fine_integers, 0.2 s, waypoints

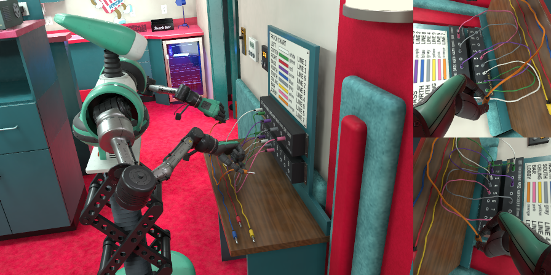R 439 -204 972, 56 -44 -70, 61 79 -1, 1, tips 13 35 125, 16 58 126, 7 45 63, -10 43 56, -21 42 51. L 434 196 1009, 58 43 -69, -59 81 1, 1, tips 15 -36 124, 17 -59 126, 7 -45 63, -10 -43 56, -22 -41 51. Base. Camera 217 -1347 1638, 8 91 -41, 99 -13 -8
43898,-20354,97227,7578,22430,-3326,103,1324,3534,12484,1621,5784,12607,652,4490,6282,-1006,4323,5642,-2150,4180,5143,43356,19586,100916,-7256,22441,3160,114,1461,-3567,12441,1715,-5859,12640,685,-4503,6257,-981,-4293,5639,-2194,-4129,5111,0,0,0

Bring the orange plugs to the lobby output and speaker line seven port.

45793,-20310,100031,5757,22946,-2510,0,1627,5212,11894,1874,4159,12008,647,4487,6247,-1016,4338,5619,-2127,4179,5103,44658,17706,105152,-5626,22884,2293,0,1655,-5120,11933,1883,-4276,12104,681,-4501,6286,-989,-4258,5674,-2165,-4130,5102,-1,-1,0
